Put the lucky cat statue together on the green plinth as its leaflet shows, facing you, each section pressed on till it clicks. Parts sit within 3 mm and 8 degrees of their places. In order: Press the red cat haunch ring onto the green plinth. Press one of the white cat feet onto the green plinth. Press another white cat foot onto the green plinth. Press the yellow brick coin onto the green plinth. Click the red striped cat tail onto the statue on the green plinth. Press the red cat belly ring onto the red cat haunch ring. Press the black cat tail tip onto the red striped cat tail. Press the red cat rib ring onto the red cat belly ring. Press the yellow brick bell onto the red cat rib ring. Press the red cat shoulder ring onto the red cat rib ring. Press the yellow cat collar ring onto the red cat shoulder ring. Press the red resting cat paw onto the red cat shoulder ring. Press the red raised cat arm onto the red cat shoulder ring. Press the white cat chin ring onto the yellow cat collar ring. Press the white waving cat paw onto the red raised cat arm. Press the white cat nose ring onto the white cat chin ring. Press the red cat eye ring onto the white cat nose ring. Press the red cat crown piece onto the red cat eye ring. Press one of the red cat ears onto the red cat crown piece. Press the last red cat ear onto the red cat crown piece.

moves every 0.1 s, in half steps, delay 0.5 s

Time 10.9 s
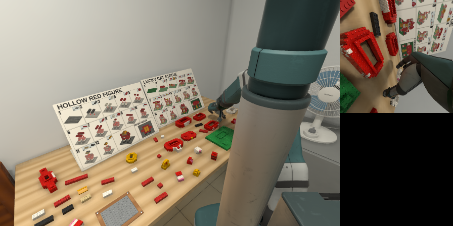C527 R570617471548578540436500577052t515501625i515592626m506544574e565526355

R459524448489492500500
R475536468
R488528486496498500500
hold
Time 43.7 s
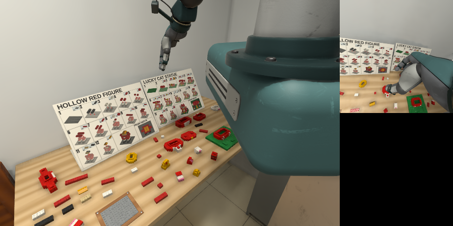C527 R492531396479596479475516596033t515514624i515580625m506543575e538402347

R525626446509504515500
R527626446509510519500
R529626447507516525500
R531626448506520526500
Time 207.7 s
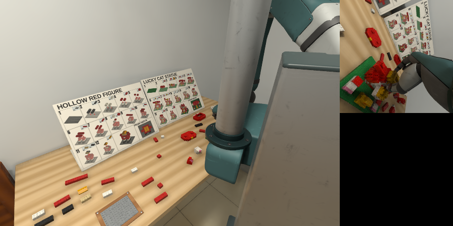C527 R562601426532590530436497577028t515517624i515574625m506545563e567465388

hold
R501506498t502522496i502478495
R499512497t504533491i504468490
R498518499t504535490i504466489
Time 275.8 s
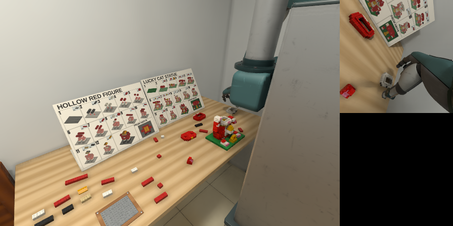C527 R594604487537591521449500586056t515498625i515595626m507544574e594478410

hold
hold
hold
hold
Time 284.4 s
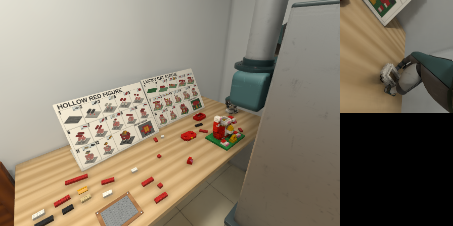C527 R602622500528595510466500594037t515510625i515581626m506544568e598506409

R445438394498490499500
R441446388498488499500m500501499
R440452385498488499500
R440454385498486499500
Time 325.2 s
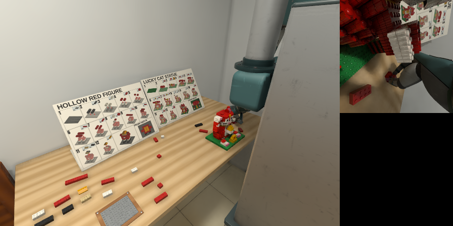C527 R592620462542584534438500578002t515534625i516559626m506544574e591487411

hold
Rm500500497
hold
R500492500
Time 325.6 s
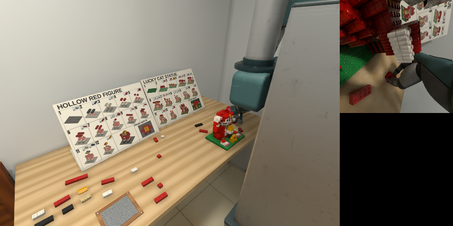C527 R592620462542584534438500578002t515534624i516557625m506544572e591487411

R500476500
R510470491500502500500
R528474479500506500500
R538492473500508500500
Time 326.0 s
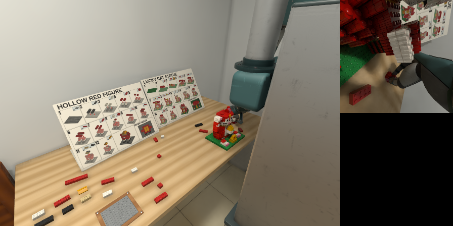C527 R592620462542584534438500578001t515535625i516558626m506544569e591487411

R534512477500506500500
R521524485500504500500
R509526493
R503520499
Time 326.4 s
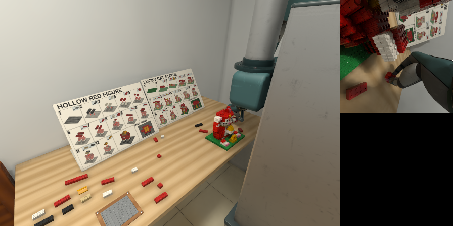C527 R595616460543584533439500579001t515535625i516558626m506544569e593482411

hold
hold
hold
hold
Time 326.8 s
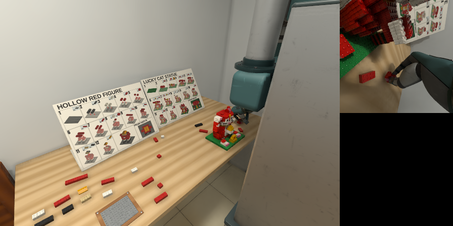C527 R599619457544584532442500581001t515535625i516558626m506544569e596485411

hold
R503500499
hold
hold
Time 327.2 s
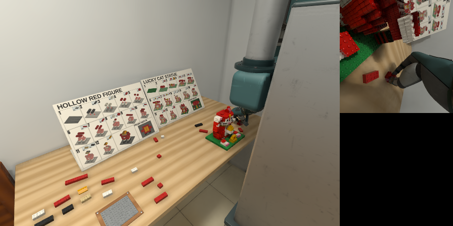C527 R599620457544584532442500581001t515535625i516558626m506544569e596486411

hold
R501498503493510510500
R503498503487522521500
R504498506485526524500
R503500503486524522500
R501500503492516514500
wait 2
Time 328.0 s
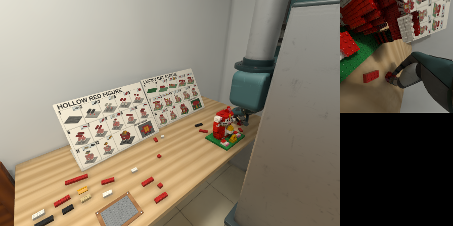C527 R599620457542587527446500584001t515535625i516558626m506544569e596485411

Rt501504499i500496499
Rt500501500i500499500
Rt500499500i500501500
Rt500497500i500503500
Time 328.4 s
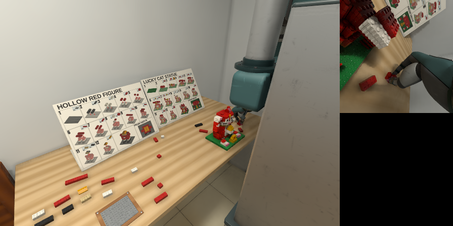C527 R600620457533593515458500591001t515535625i516558626m506544569e597483411

Rt500495500i500505500
Rt500494499i499507499m500500502
Rt500496500i499505500
Rt500499500i499502500m500500502
Rm500500502
Rm500500502
Rm500500502
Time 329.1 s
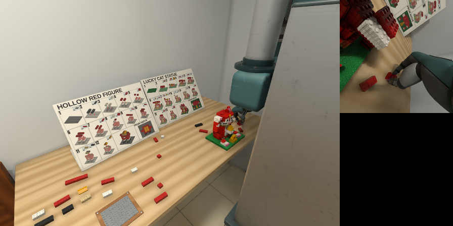C527 R600621457533593515458500591007t515531625i516562626m506544569e597483411

Rm500500502
Rm500500502
R502496501499502502500t500497500i500502500
R502478501498506506500
R502462501498512510500
R504468502496520516500
R504484502492524518500
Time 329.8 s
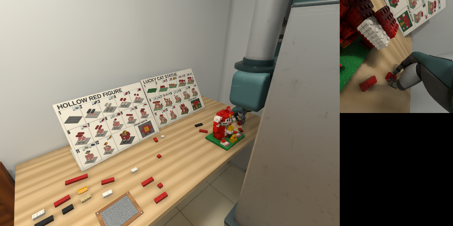C527 R600621457533593515458500591011t515529625i515565626m507544573e597483411

R504496502495518513500
R502500501
hold
R500500500500500500500
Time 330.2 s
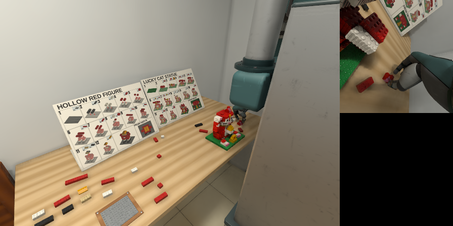C527 R600616457530595512463499593014t514526625i515567626m507544574e598477410

R500500500501498498500
R500502500502492494500
R498504499503484488500
R497510497504480484500
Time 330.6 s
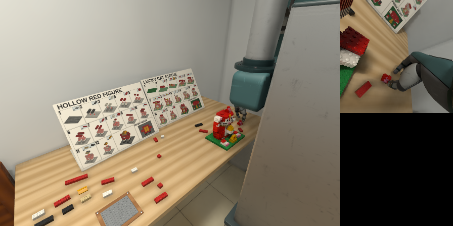C527 R600615458523597507473500596014t514526625i515567626m507544574e598476410

R497516497506480485500t501503500i500498500
R499524497505488489500t501506499i501494499m500500499
R500524500t501502500i500498500m499500500
R501518498t500502500i500499500
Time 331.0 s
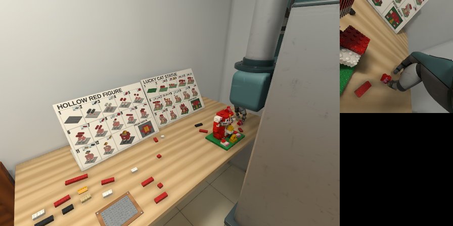C527 R600615458526596508470500595014t514526625i515567626m507544574e598477410

R500506500500500500500m500500501
hold
Rt500505500i500494500
Rt500505500
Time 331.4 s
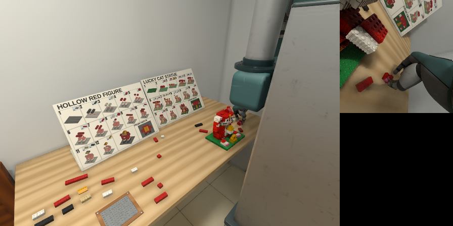C527 R600619457533593515459500591009t515529624i516563625m507544574e597482411

Rt500505500i500494500
Rt500505500i501493500
Rt500502499i501496499
Rt500504499i501495498m500500497
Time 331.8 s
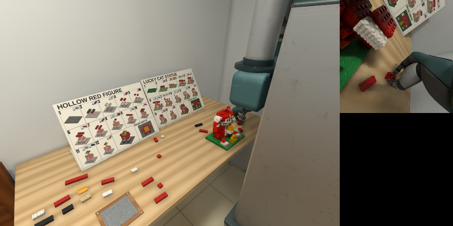C527 R600620457533593515459500591009t515530625i516564626m506544574e597483411

hold
Rm500500497
Rm500500497
hold
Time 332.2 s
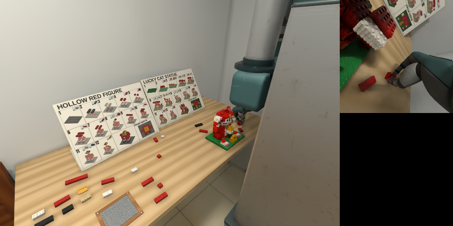C527 R600620457533593515459500591002t515534625i516558627m506544574e597483411

hold
R502500501495516513500
R505500504492532525500
R507500505492538529500
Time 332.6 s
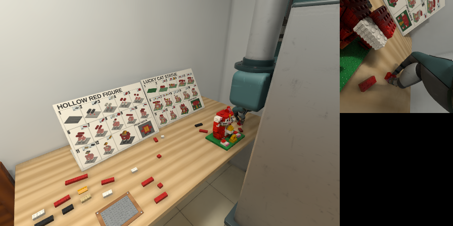C527 R600620457533593515459500591002t515534625i516557626m506544570e597483411

R506500502494534526500
R502500501496522516500
Rt502504499m500500499
hold
hold
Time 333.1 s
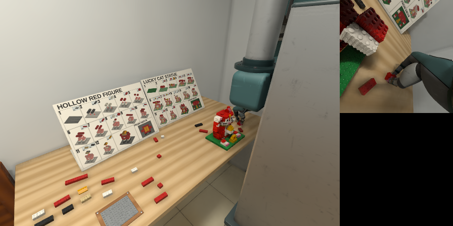C527 R600620458524597507472500596002t515534625i516557626m506544570e599482410

R500484500t503508498i501493498m500500499
R500466500t503511496i502491496m500500497
R500442500t502511496i501490496
R499424497500500500500t501512496i502489496m500500497
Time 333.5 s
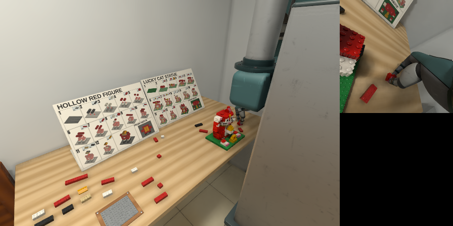C527 R600620458515599502485500599002t514534625i516557626m507544569e599481410

R493400495m500500497
R489382491500498500500
R479374482500494500500
R470374474500492500500t501511497m500501499
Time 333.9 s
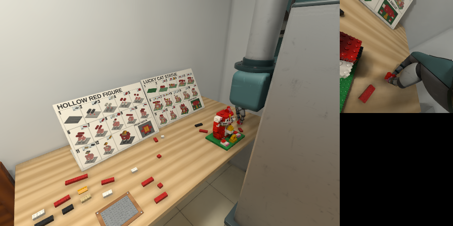C527 R600616458515599502485500599000t516535624i516557625m507544567e599475410

R452384460498488499500
R436402447499482497500
R419434431501478498500
R404462420501474498500
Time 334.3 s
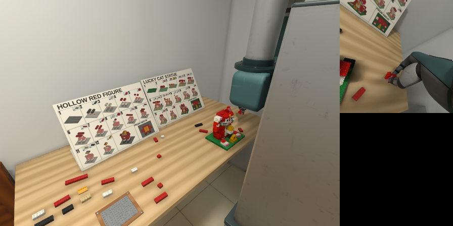C527 R598595456515599503484499599000t516536624i517557625m507544564e598454404

R397490415501470498500
R396510417501468498500
R408528426501470498500
R425540440500476500500
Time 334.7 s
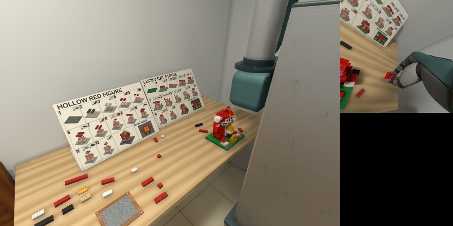C527 R588573448516599505474499597001t516536624i517557625m507545563e591434392

R451546462500484500500
R472546479500492500500
R487530490
hold
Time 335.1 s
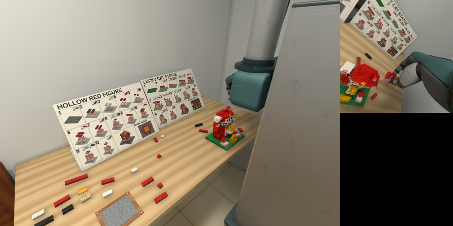C527 R569571431516598510454499589001t516536624i517557625m507545563e579433389

R496502498500500500500
R498500499
hold
R502504501501498498500
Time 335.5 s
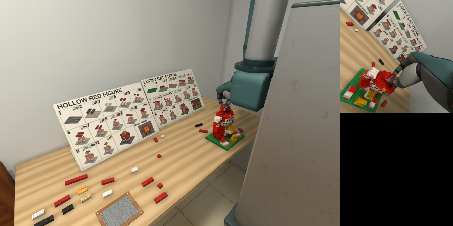C527 R561580424515598511446499584001t516536624i517557625m507545563e573440393

R502508501503496497500
R502510501
R500508500
R501508498
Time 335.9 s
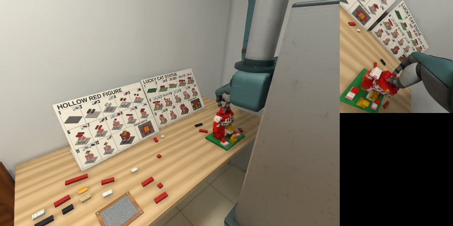C527 R560581424515598511446499584001t516536624i517557625m507545563e572440393

R501506498
R500506500
R498508499
R498508499500498500500
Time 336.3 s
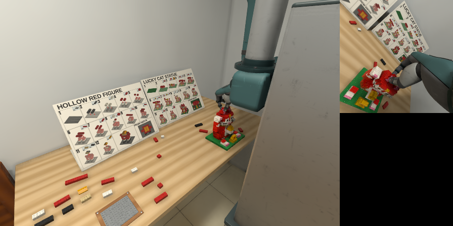C527 R560582424516598513444498583001t516536624i517557625m507545563e572442394

hold
hold
hold
R500508500t502517494i502482493
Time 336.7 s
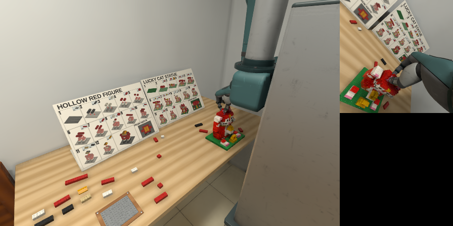C527 R560583424516598513444498583001t516536624i517558626m507545563e572444395

R500514500t503525490i504475489
R501518498t504525489i505474488
R503522499t504525489
Rt502525489i505474488
